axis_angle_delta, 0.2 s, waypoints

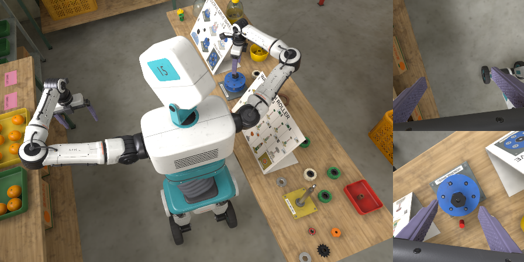R 499 -379 190, 1 0 -100, 82 -57 0, 80. L 355 455 239, 0 0 -100, 0 -100 0, 128. Base. Camera -511 79 1313, 51 -10 -85, -28 -96 -5

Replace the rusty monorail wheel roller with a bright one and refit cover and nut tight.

right position: 0.0 0.0 1.1; rotation: -0.26 0.96 0.02 0.2
left position: 0.0 0.0 0.0
base: 0.0 0.0 0.0
